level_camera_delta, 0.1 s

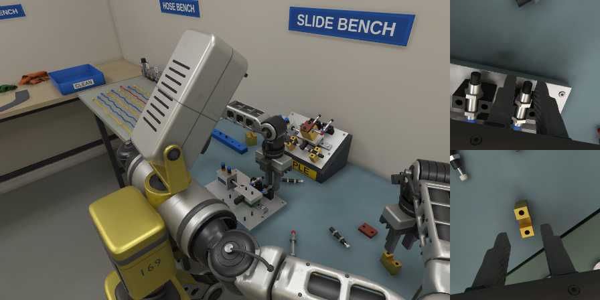R 374 573 419, -1 100 0, 98 1 19, 36. L 120 608 696, 2 100 -3, 64 -3 -77, 22. Base. Camera 659, -3 55 83, 100 6 0

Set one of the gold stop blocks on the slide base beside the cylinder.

R500502500 L500498500 B500500500
